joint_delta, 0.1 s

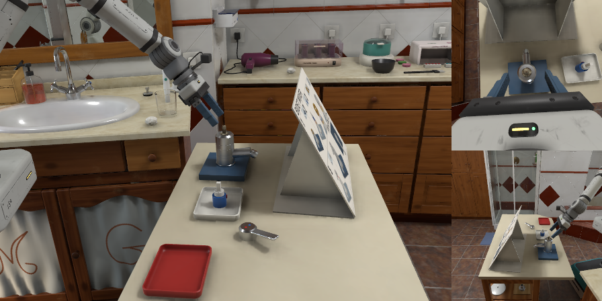R joints -19 33 101 -54 26 -98, 699 142 166, 57 -18 -80, -30 -95 0, 76. Torso joints 487. Camera 589 -966 533, 11 91 -39, 99 -14 -4

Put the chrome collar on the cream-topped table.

R500502501497497505500
